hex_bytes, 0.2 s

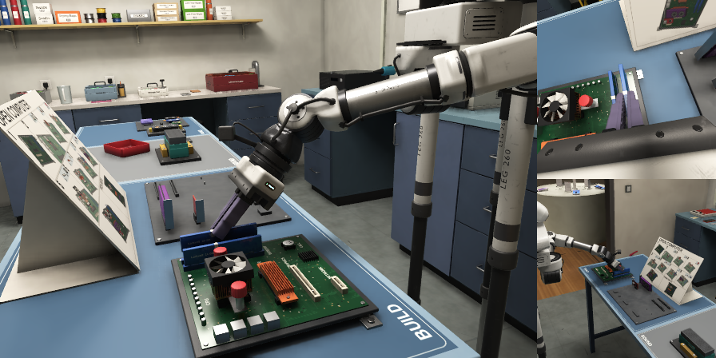R -92 274 614, -63 74 -22, -32 0 95, 5. Base. Camera 335, -1 30 95, 100 5 0

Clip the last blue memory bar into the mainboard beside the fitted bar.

7EE7FE8148167CD80FFFF800800800
